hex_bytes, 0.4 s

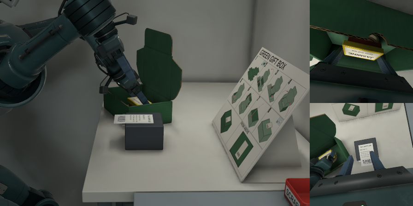R -67 278 1148, 50 87 4, 10 -1 -99, 50. L -44 433 1385, 52 81 27, -45 -1 89, 99. Base. Camera 487, 1 30 95, 100 -2 0

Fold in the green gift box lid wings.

8097FF80580A7F18278B57FD8057F580080080000A800800800
